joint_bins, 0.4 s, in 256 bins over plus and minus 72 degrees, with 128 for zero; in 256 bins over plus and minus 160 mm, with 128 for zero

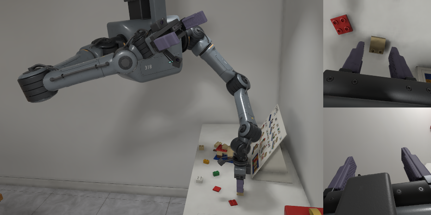R joints 69 68 -64 132 20 -60 85, 583 -264 807, 97 -3 23, 6 -93 -36, 94. L joints 37 24 -76 65 -56 -36 148, 410 157 44, 0 0 -100, -57 82 0, 50. Torso joints 612. Base. Camera 1076 -701 848, -78 53 -34, 59 80 -10

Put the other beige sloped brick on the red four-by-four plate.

128 128 128 128 128 128 128 255 127 124 126 118 135 131 122 112 128 128 128 128
